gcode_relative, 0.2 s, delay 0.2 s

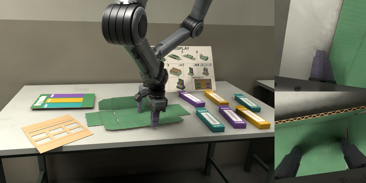R 198 27 15, 0 0 -100, -52 -86 0, 84. L 72 149 27, 1 0 -100, 84 -53 1, 0. Base. Camera -410 855 481, 60 -72 -34, -76 -65 3

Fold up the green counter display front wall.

T1 G91 G1 X0.0 Y0.0 Z0.0 A0.0 B0.0 C0.0 S84.3
T2 G91 G1 X0.0 Y0.0 Z0.0 A0.0 B0.0 C0.0 S0.2
